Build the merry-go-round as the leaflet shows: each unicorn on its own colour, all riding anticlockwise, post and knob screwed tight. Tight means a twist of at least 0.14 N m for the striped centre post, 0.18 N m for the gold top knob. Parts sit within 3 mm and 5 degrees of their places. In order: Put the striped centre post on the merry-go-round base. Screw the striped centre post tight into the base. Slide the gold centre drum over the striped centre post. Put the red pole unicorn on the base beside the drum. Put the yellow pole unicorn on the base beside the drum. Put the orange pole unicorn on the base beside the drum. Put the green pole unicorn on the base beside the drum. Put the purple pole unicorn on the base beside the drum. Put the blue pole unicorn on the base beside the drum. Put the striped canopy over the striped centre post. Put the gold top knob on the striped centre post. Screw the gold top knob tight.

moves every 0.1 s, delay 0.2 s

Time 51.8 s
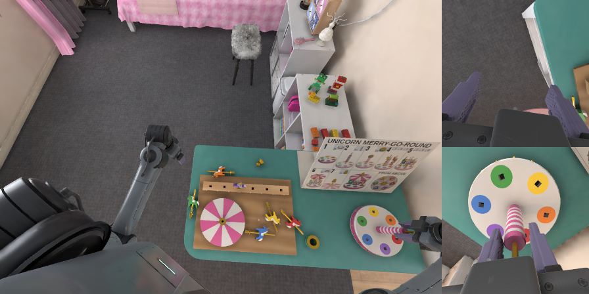C569 R667687243501600500532500595039e592623201 L445695318500600500582500443094e422649232 E535569

R500499500500470500461e506493499
R499500500500485500500
hold
hold
R500500502501500500500
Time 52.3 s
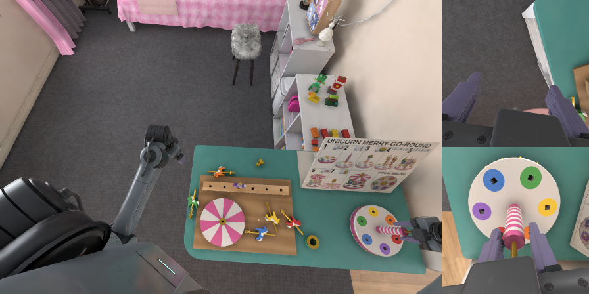C569 R667687242500600499483501599027e595619200 L445695318500600500582500443094e422649232 E535569

hold
R501500502501502500500
R501500502501512500500
R501500502501524500500
R501500502501538500500
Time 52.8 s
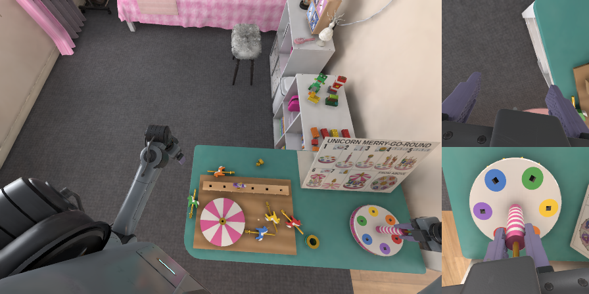C569 R667687242500600499486501599027e595620200 L445695318500600500582500443094e422649232 E535569

R501500502501549500500
R501500502501554500500
R501500502501555500500
R501500502501556500500
R501500502501556499500
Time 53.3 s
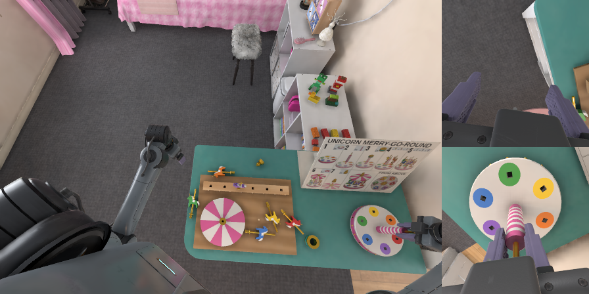C569 R667687243500600499562501579027e589625202 L445695318500600500582500443094e422649232 E535569

R500499501501555499500
R500499501501556499500
R500499501501556499500
R500499501501555499500
R500499501501555499500
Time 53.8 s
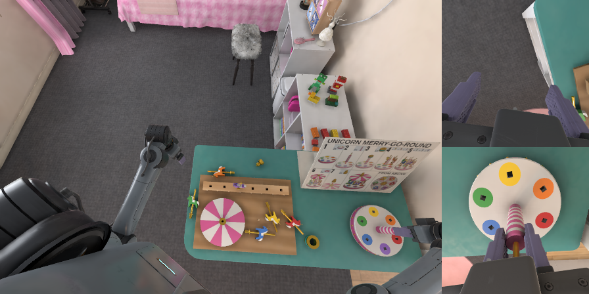C569 R667687243500600499599500487027e585628204 L445695318500600500582500443094e422649232 E535569

R500499501501556499500
R500499501501556499500
R499499502500555499500
R499499502500555500500e503491513
R499499502501556500500
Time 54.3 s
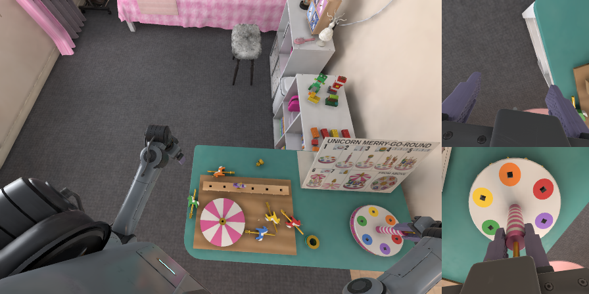C569 R667687242500600499539499408027e585627207 L445695318500600500582500443094e422649232 E535569

R499499502500556499500
R499499502500555499500
R499499502501556499500
R500499502501555500500
R500499502500550500500
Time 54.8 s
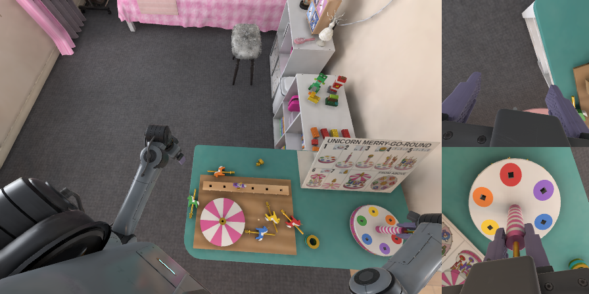C569 R667687242501600499434500425027e588620215 L445695318500600500582500443094e422649232 E535569

R500499502500545500500
R500499503500538500500
R500499502500533500500
R501499501500529500500
R501499500500525500500
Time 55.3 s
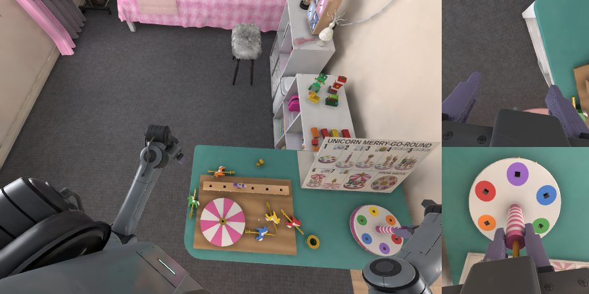C569 R667687243500600499401500485028e591612220 L445695318500600500582500443094e422649232 E535569

R500499500500521500500
R500499500500519499500
R500499500500517500500
R500499500500514500500
R500499500500509500500
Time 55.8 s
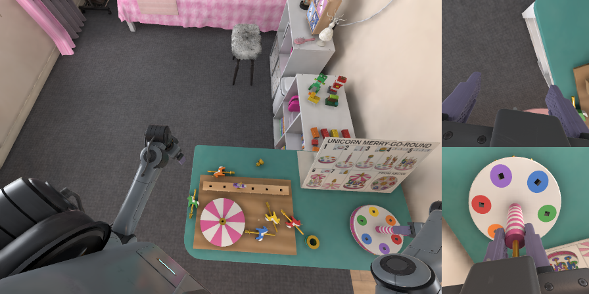C569 R667687243500600500404500527027e593609222 L445695318500600500582500443094e422649232 E535569

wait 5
R500498500
hold
hold
R500498500500501500515
hold
hold
hold
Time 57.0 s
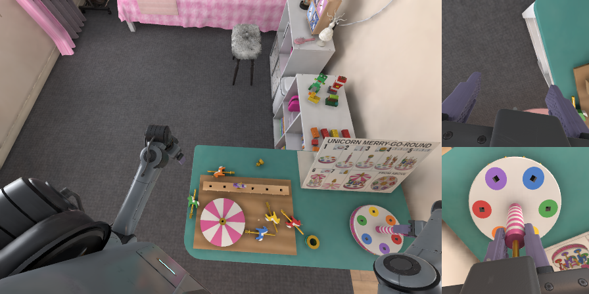C569 R667687243500600500406500533027e593608222 L445695318500600500582500443094e422649232 E535569

R500500500
hold
R500499499500498500500
R500495497500495500500
R499489494500490500500
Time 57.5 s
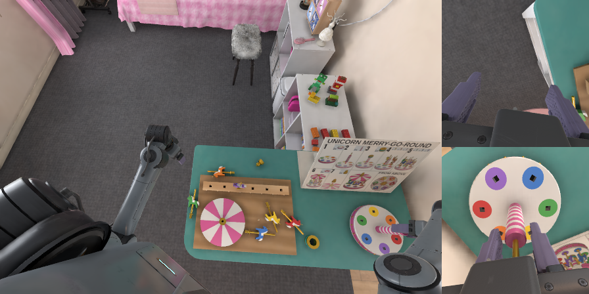C569 R667686243500600500405500532042e593608222 L445695318500600500582500443094e422649232 E535569

R499483492500484500500
R500483491500485498500e497512491
R501488490501491497500e495517488
R500499483501497497500e493521484
R502509472501502497500e491526477
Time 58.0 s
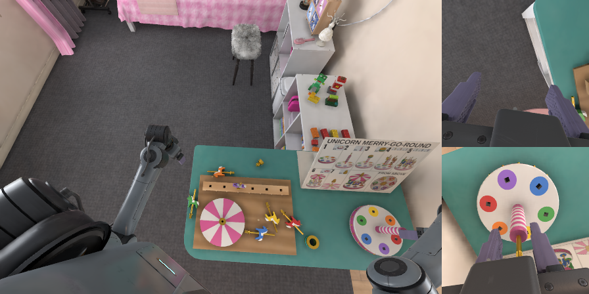C569 R667679238503600501401503512042e591614218 L445695318500600500582500443094e422649232 E535569

R503516461501503498500e489530470
R503520454e489528468
R503520452e490522474
R503519455501500499500
R503515463
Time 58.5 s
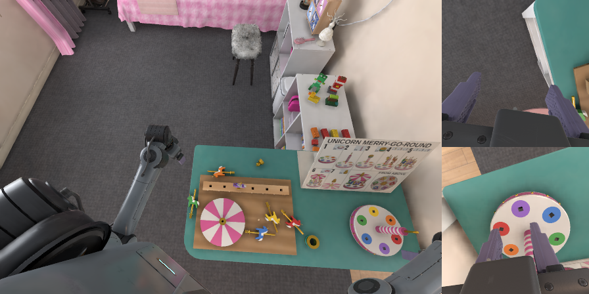C569 R669688215506600502401506514042e586627204 L445695318500600500582500443094e422649232 E535569

R501510475
R501506486
hold
hold
hold
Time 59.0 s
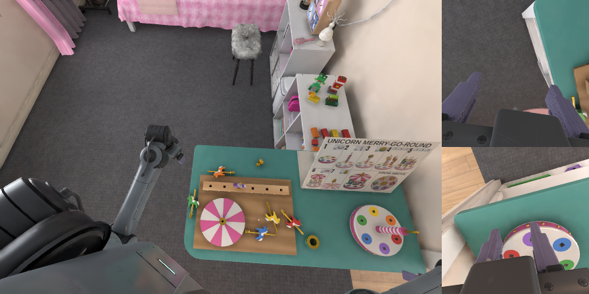C569 R669692205507600503401506514042e584630200 L445695318500600500582500443094e422649232 E535569

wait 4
B500500499
R500501500 B500500494
B500501488
R500500500 B500502482
B500502475
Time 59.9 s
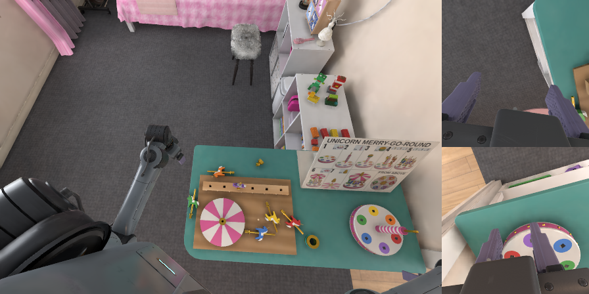C569 R669693205507600503401506514042e584630199 L445695318500600500582500443094e422649232 E535569

B501502469
B501503463
B501503458
B501503452
B501504447
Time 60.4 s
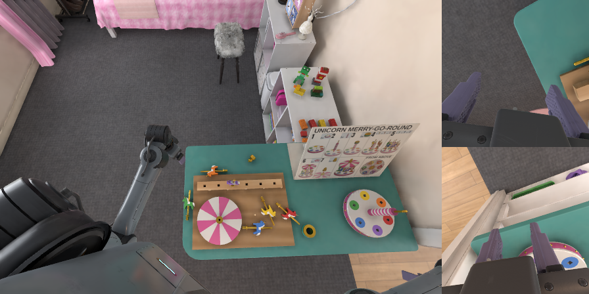C569 R669692206507600503401506514042e584630200 L445695318500600500582500443094e422649232 E535569

B501504443
B501504438
B501505434
B501505430
B501505427
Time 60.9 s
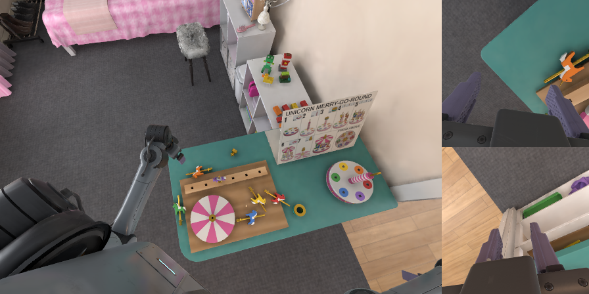C569 R669692205507600503401506514042e584630197 L445695318500600500582500443094e422649233 E535569

B501506424
B501506421
B502506419
B502506418
B501506417
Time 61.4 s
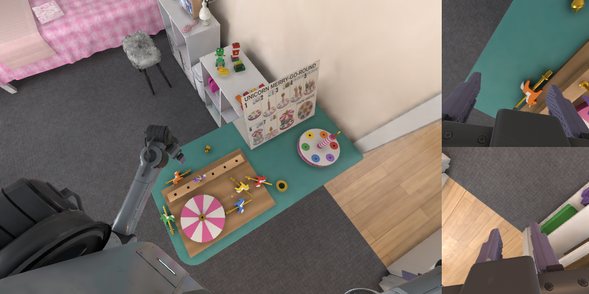C569 R669693205507600503401506514042e584630197 L445695318500600500582500443094e422649234 E535569

B501506416
B502506416
B502506416
B501506417
B501506419
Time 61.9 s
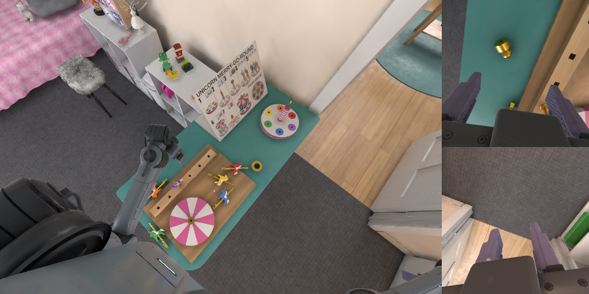C569 R669692206507600503401506514042e584630200 L445695319500600500582500443094e421649232 E535569

B502506421
B502506423
B501505425
B501505428
B501505432
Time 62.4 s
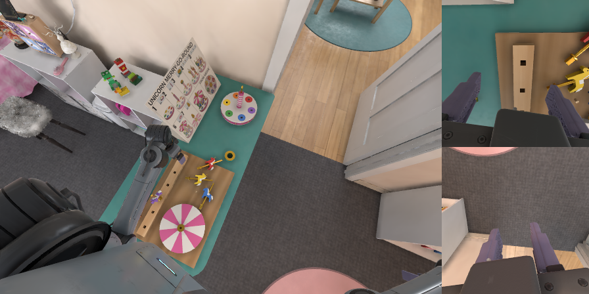C569 R669692206507600503401506514042e584630200 L445695319500600500582500443094e421649232 E535569

B501505436
B501504440
B501504445
B501504450
B501503455
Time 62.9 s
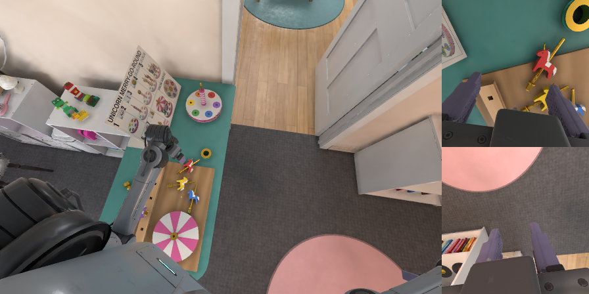C569 R669692205507600503401506514042e584630198 L445695318500600500582500443094e422649233 E535569

B501503461
B500502467
B500502473
B500502478
B500501484
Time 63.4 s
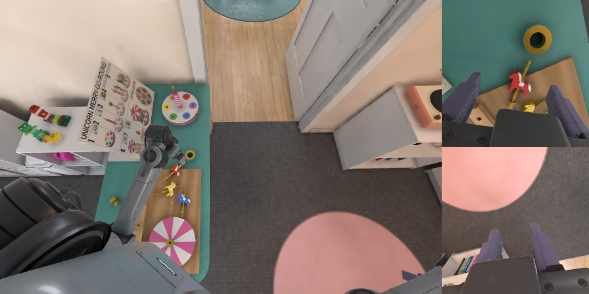C569 R669692205507600503401506514042e584630200 L445695318500600500582500443094e421649232 E535569

B500500491
hold
hold
hold
hold
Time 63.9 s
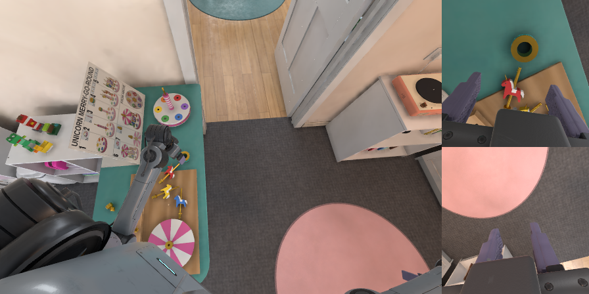C569 R670692205507600503401506514042e584630200 L445695318500600500582500443094e422649232 E535569

hold
L501502500503503500476
L502506500507508500500
L503511499511514500500
L504514500516520501500
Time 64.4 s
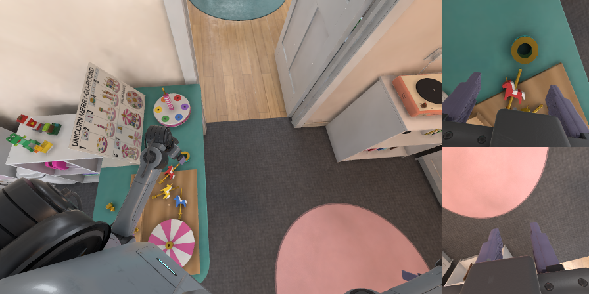C569 R669692206507600503401506514042e584630200 L446696319500600507577504436094e421648229 E535569

L505516501520523503500
L505515501521525505500
L505511500519528507500e433480510
L504507500516530510500e436479526
L504503499513533513500e443479539
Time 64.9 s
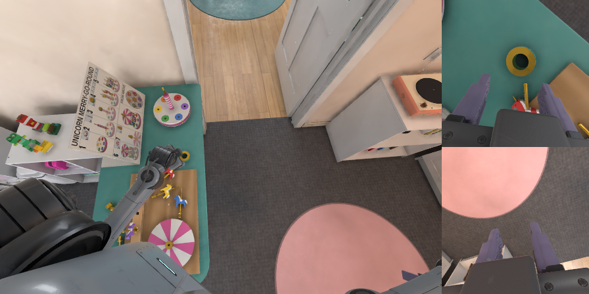C569 R669693205507600503401506514042e585630200 L448704319502592540538536415070e398640224 E535569

L503499499511535516500e453480545
L502497499510535519500
L502497499510535520500e477485546
L502498499510534522500
L502497499510533523500
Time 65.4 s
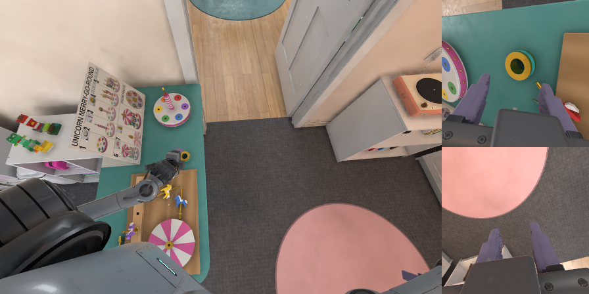C569 R669692206507600503401506514042e584630200 L450703318504584555473554420070e374630248 E535569

L503497499510532524500
L502497499510531524500
L502497499510531525500e506503510
L502497499510530527500
L503497499510528527500
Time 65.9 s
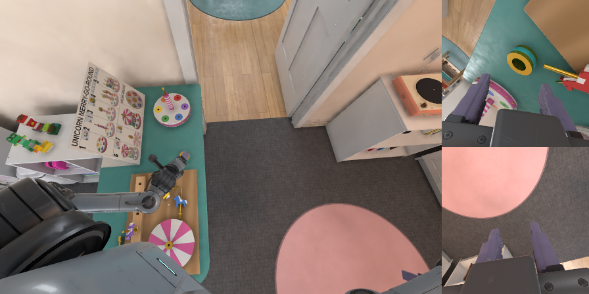C569 R669692206507600503401506514042e584630200 L451701318505573568410533471070e374628261 E535569

L503497499510525525500
L502498499507518518500
L501499499504511512500
L500499500502505506500
hold
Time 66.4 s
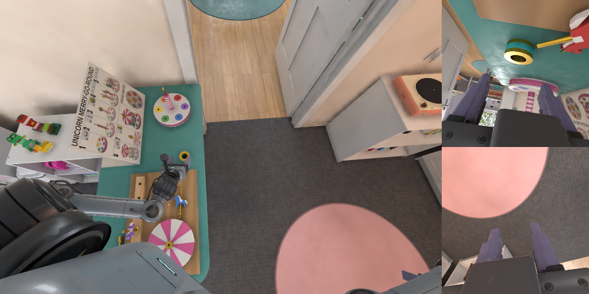C569 R669692205507600503401506514042e584630200 L452700317506566575400500507070e377631263 E535569

hold
hold
L500504503500500500503
L501508506499499500500
L501514511498498500500
L502520514497498500500
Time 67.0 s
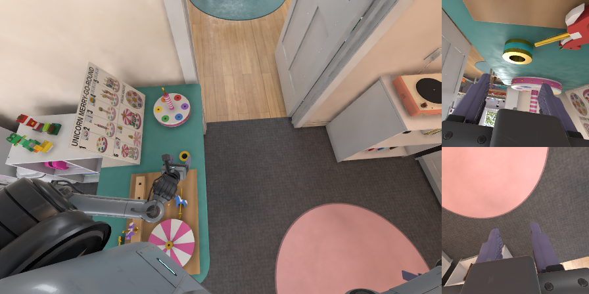C569 R669692205507600503401506514042e584630200 L452702318505566575400500507070e378631263 E535569

L502521513497498500500
L501521510
L500519507
L500516505499500500500
L500511503
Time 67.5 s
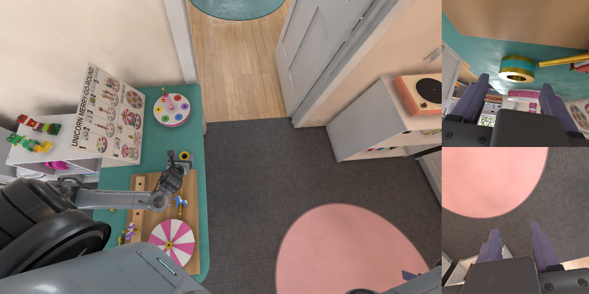C569 R669692205507600503401506514042e584630200 L453713325503569573400500504073e382634265 E535569

L501507502
hold
L500501500
L499500500500500500460
L499500500500500500460
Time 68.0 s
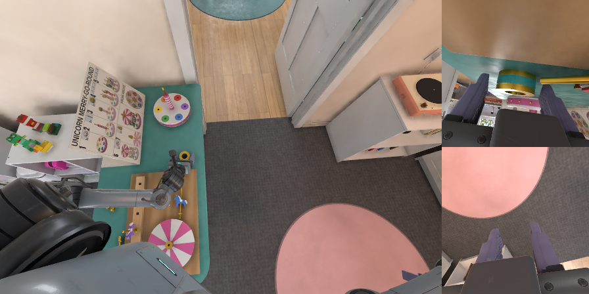C569 R669692205507600503401506514042e584630200 L453716326503569572400500504073e383635265 E535569

L500500500500500500460
hold
hold
L500500500500500500460
L500500500500500500490
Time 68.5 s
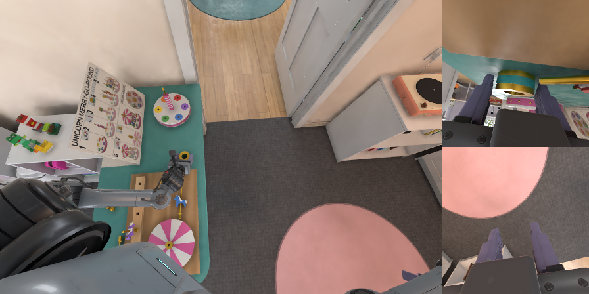C569 R669692205507600503401506514042e584630200 L453716326503569572400500504052e383634265 E535569

L500499500500500500490
L500499500500500500490
L500500500
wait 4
L500496500
L500491501
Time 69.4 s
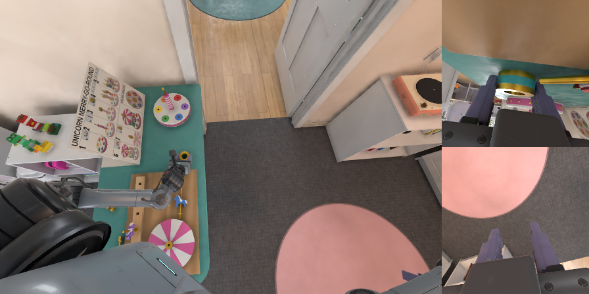C569 R669692205507600503401506514042e584630200 L453716326503569572400500504051e383634265 E535569

L501484504
L501477509
L502472520500499500500
L502470531500498500500
L499468538500497500500
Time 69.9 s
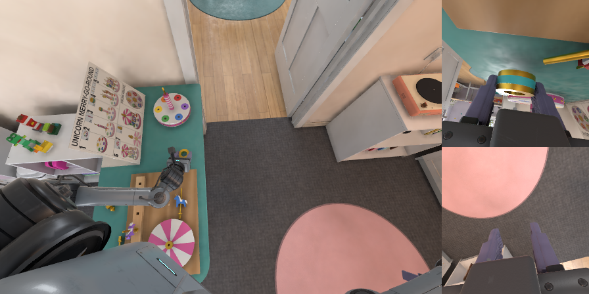C569 R669692205507600503401506514042e584630200 L453708328503570572400500504051e380632269 E535569

L493467541500494501500
L488466542499492501500
L486466542499491501500
L484466541499490501500
L483466541500490501500
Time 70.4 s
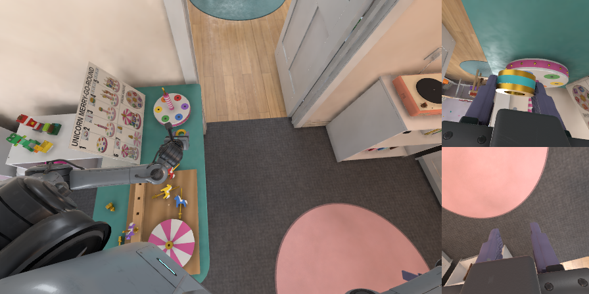C569 R669692205507600503401506514042e584630200 L450690350495570571400499494051e377626278 E535569

L483467542500489500500
L482469543500488500500
L481472544501488500500
L481474545502488499500
L481481541501489499500e523508515
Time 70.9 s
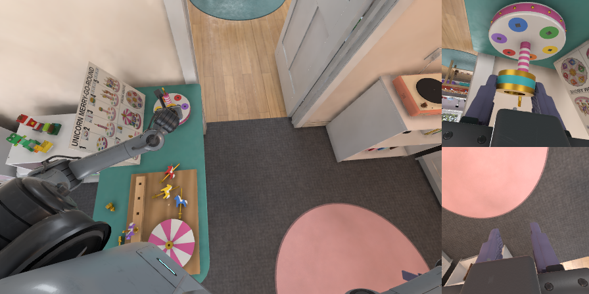C569 R670692205507600503401506514042e584630200 L440672373479570568404498473051e384630280 E535569

L483490535501491499500e521506514
L487504525501494500500e515504508
L489515517
L493522509
L497524503
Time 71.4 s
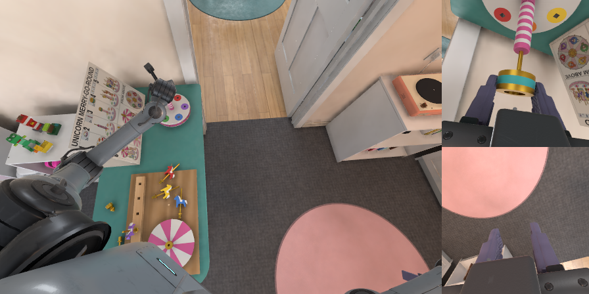C569 R669693206507600503401506514042e584630200 L431667392469569565409500458051e394634286 E535569

L499519501501500500500
L500513500
hold
hold
L500500500
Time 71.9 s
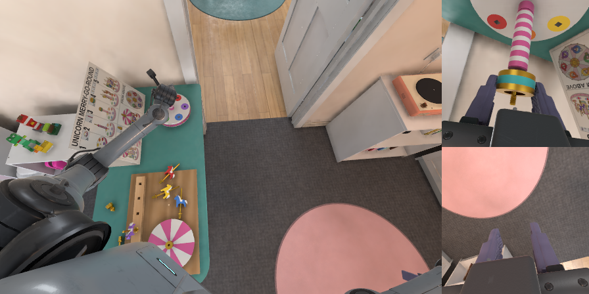C569 R669693205507600503401506514042e584630200 L429677394469569565410500457051e396635285 E535569

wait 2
L500501500
L500502500
L501503500
L501503500
L500504500
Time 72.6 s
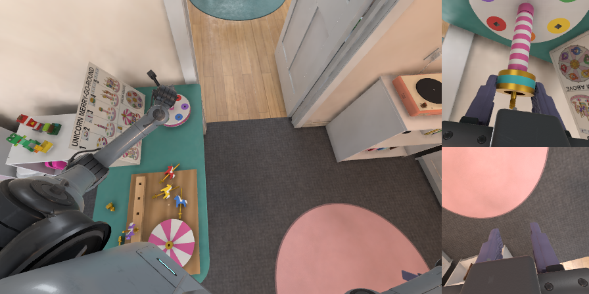C569 R669693205507600503401506514042e584630200 L429678394469569565410500457051e396636285 E535569

L500504500
L500504500
L500504500
L500504500
L500504500
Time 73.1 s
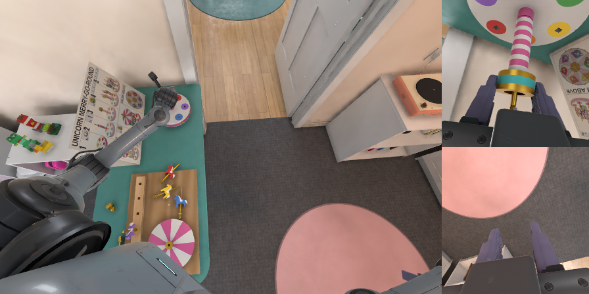C569 R669693205507600503401506514042e584630200 L430680394469569565409500458051e396636284 E535569

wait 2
L500500500
hold
L500501500
L500504500
L500509500
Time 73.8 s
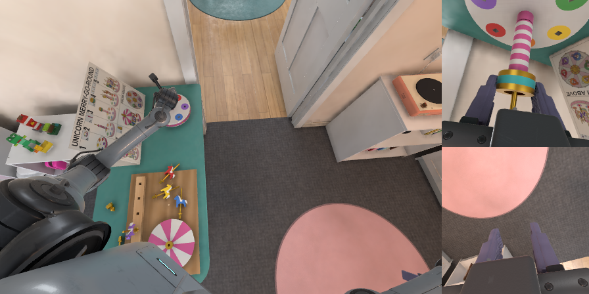C569 R669693205507600503401506514042e584630200 L430681394469569565409500457051e397636284 E535569

L500518500
L500525500
L500529499e511507496
L500529500
L500529500
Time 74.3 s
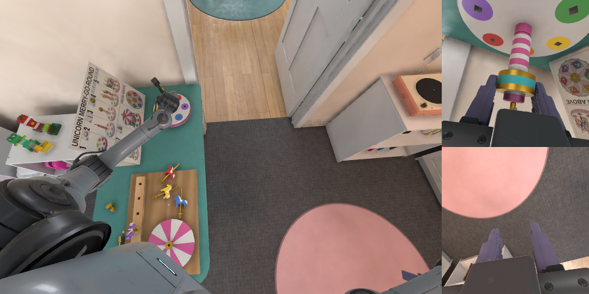C569 R669693205507600503401506514042e584630200 L429691394469569565409500457051e400638284 E535569

L500527500
L500524499
L500519499
L500512500
L500506500
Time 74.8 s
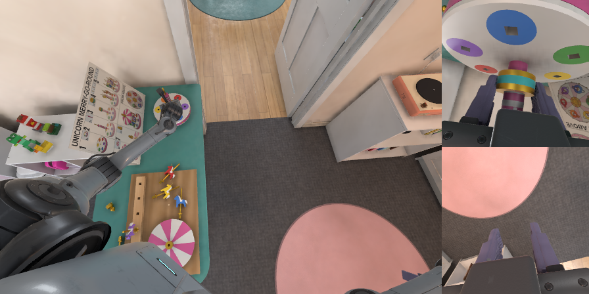C569 R669692205507600503401506514042e584630200 L429706394469569565410500457051e405640284 E535569

hold
hold
L500501500500500500514
hold
hold
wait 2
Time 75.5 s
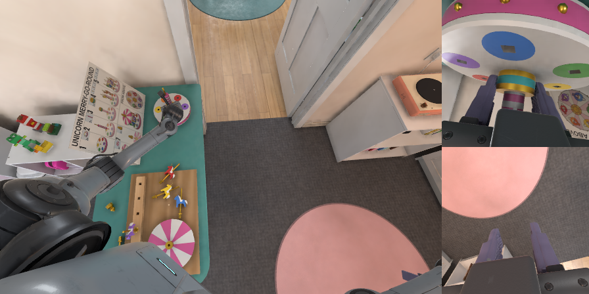C569 R669693205507600503401506514042e584630200 L430707394469569565409500458051e406640284 E535569

hold
L501497498
L503492494
L505485489
L507475484
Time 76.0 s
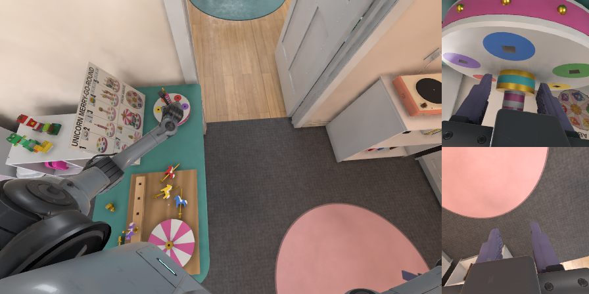C569 R669692206507600503401506514042e584630200 L430706392469569566409500457065e405640283 E535569

L506464485e483496494
L503456490
L498449497
L493443505
L490441509
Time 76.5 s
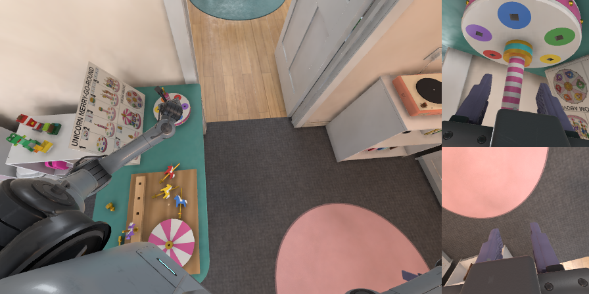C569 R670692205507600503401506514042e584630200 L432685386470569566409500458065e395636282 E535569

L489440510
L488441509
L488443509
L491453508
L494467506
